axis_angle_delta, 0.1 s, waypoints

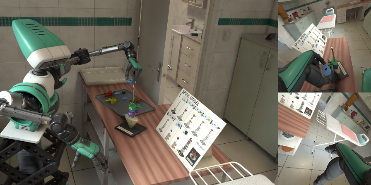R 370 -456 227, 0 0 -100, 100 0 0, 96, tips 15 -12 123, 21 106 124, 4 106 125, -13 107 122, -28 104 102. L 517 292 296, -25 -28 -93, -75 66 1, 24, tips 16 -20 124, 15 -74 126, 6 -44 68, -10 -41 60, -21 -41 55. Base. Camera 495 -1348 958, 5 91 -41, 100 -2 7

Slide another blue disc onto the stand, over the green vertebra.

right position: 0.0 0.0 0.0
left position: 1.4 -2.5 2.5; rotation: -0.33 -0.11 0.94 1.4; gripper: 0.8; thumb: 0.0 -0.4 0.0; index: 0.0 0.4 0.0; middle: 0.0 0.0 0.0; ring: 0.0 0.0 0.0; little: 0.0 0.0 0.0
base: 0.0 0.0 0.0
